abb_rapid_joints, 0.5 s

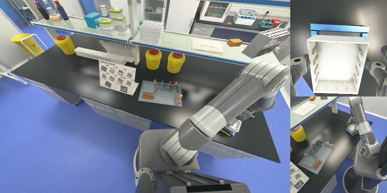R joints 53 50 -23 92 12 50 -56, 275 -563 107, -1 -1 -100, 72 -69 1, 104, tips 0 -67 176, 30 95 176, 0 60 178, -30 106 172. Torso joints 827. Base. Camera 10 153 892, 56 -2 -83, -4 -100 0
MoveAbsJ [52.6,49.7,-22.8,91.6,11.5,50.2,-55.6], vmax, fine, tool0;
g_MoveTo 104.0;
Set_thumb [0.0,-67.5,176.1];
Set_index [30.3,94.7,176.5];
Set_middle [0.0,59.8,178.1];
Set_ring [-30.3,106.0,171.6];
Set_torso [826.7];
Set_base [0.0,0.0,0.0];

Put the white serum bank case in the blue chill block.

MoveAbsJ [50.9,52.7,-22.8,91.9,12.9,45.5,-52.8], vmax, fine, tool0;
g_MoveTo 89.1;
Set_thumb [0.0,-55.5,176.1];
Set_index [30.3,95.0,176.1];
Set_middle [0.0,41.8,177.1];
Set_ring [-30.3,108.0,170.6];
